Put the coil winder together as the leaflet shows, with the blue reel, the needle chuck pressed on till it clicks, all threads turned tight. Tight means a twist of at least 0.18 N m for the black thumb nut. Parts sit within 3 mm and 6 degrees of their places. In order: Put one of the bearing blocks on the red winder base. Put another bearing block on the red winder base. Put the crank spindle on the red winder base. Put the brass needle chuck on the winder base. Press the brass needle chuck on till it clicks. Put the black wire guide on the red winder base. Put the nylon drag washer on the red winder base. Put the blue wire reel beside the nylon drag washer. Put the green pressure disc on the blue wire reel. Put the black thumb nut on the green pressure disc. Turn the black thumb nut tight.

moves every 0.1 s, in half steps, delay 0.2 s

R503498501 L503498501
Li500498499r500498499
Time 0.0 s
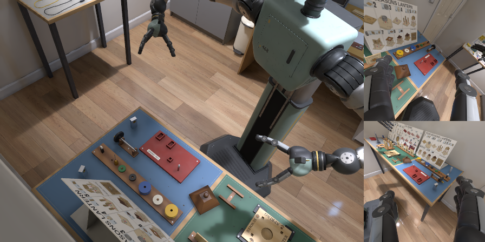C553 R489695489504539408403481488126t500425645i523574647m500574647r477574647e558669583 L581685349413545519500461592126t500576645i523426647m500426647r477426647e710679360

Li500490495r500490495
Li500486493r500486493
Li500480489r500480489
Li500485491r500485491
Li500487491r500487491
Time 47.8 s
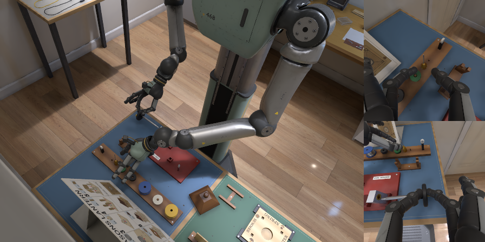C553 R475741438452567443423499564003t500489644i523578645m500510646r477585643e505666550 L462747379429571499505506600029t500524645i523397629m500478647r477397629e590686389

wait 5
L504498498
hold
L504498500
hold
hold
R504500495500502500500 L497506499
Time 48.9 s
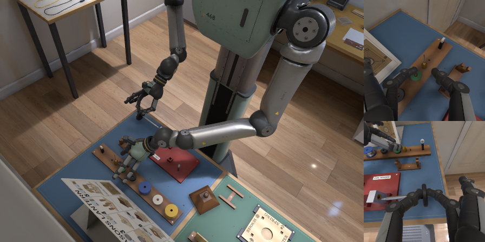C553 R475741438452567443423499564003t500489644i523578645m500510646r477585642e505666550 L463747378429571499505506600029t500524645i523397629m500478647r477397629e591686388

R506500490501504502500 L493514499
R506500490501504502500 L487522500
R508498493 L482528501
R505498497 L480528502
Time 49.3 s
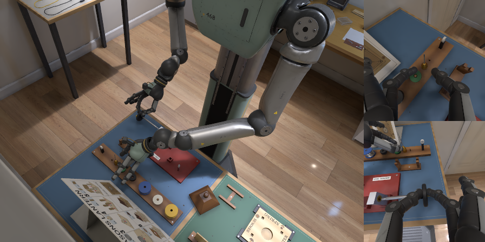C553 R476741437450567445425498566003t500489644i523578645m500510646r477585642e507667549 L461749378429571499505506600029t500524645i523397629m500478647r477397629e589686389

L484524500
L489516501
L496508500
L500502500
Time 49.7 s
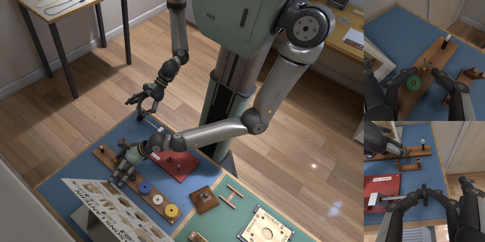C553 R476742436450567445425498566003t500489644i523578645m500510646r477585642e509668548 L457756378430571499505506600029t500524645i523397629m500478647r477397629e582685390

hold
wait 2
R506498499
R510498497
R514498492
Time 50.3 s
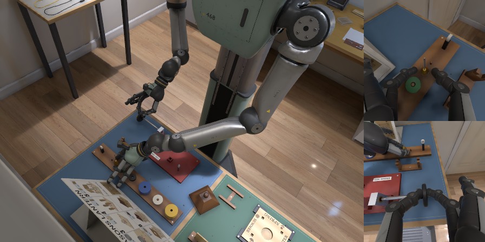C553 R476741436450567445425498566003t500489644i523578645m500510646r477585642e509668548 L457756378429571499505506600029t500524645i523397629m500478647r477397629e582685390

R520498487501502502500e515514485 Lt500501499
R528498480
R535498472
R540498469
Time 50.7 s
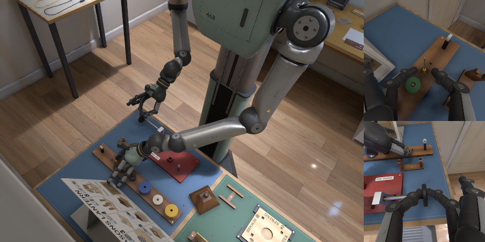C553 R479742435450567445425498566003t500489644i523578645m500510646r477586642e511670546 L457756378429571499505506600029t500524645i523397629m500478647r477397629e582685390

R539498472
R532498476
R529498477
R527498478 L501498502t500500501
